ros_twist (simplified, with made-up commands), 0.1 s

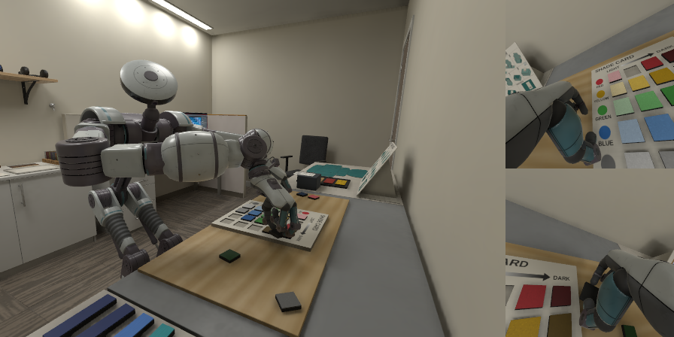R 934 -127 51, 1 0 -100, 93 -37 1, 19, tips 24 30 134, 26 84 136, 9 55 79. L 757 155 51, -7 -3 -100, -89 -45 7, 26, tips 24 -26 133, 25 -91 135, 9 -54 93. Base. Camera 1230 -721 368, -54 82 -19, 83 55 3

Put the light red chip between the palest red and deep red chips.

right_twist: {linear: {x: -0.183, y: 0.027, z: 0.000}, angular: {x: -0.02, y: 0.04, z: 0.40}}
right_gripper: {position: 0.004}
right_thumb: {thumb_x: 0.000, thumb_y: 0.000, thumb_z: 0.000}
right_index: {index_x: 0.000, index_y: 0.000, index_z: 0.000}
right_middle: {middle_x: 0.000, middle_y: 0.000, middle_z: 0.000}
left_twist: {linear: {x: 0.085, y: 0.197, z: 0.000}, angular: {x: 0.06, y: -0.08, z: 0.69}}
left_gripper: {position: 0.027}
left_thumb: {thumb_x: 0.000, thumb_y: 0.000, thumb_z: 0.000}
left_index: {index_x: 0.000, index_y: 0.000, index_z: 0.000}
left_middle: {middle_x: 0.000, middle_y: 0.000, middle_z: 0.000}
cmd_vel: {linear: {x: 0.000, y: 0.000}, angular: {z: 0.00}}
